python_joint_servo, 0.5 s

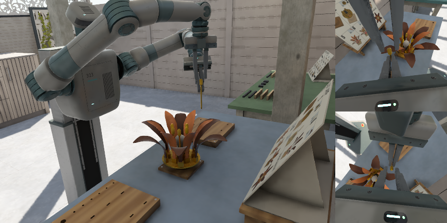R joints 125 -12 -104 65 -49 87 126, 546 197 340, -1 1 -100, 82 57 0, 28. L joints 131 69 -121 131 -78 40 4, 540 210 279, 42 -60 -68, -82 -57 -1, 5. Torso joints 665. Base. Camera 1031 -770 578, -53 77 -34, 83 55 -5
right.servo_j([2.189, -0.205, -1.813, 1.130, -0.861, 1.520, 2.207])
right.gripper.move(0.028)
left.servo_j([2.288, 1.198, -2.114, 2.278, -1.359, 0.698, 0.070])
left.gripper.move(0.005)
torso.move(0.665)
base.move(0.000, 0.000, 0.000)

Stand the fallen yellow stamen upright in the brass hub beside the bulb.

right.servo_j([2.153, -0.193, -1.826, 1.175, -0.875, 1.468, 2.224])
left.gripper.move(0.000)
